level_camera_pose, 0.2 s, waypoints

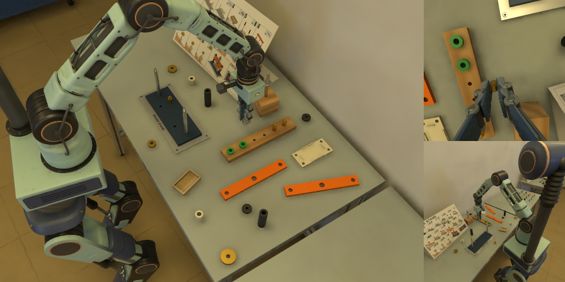R 94 1086 881, 1 100 0, -56 0 83, 13. Base. Camera 1168, -1 81 59, 100 1 0
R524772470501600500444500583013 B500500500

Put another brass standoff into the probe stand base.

R508770476500600500438500579007
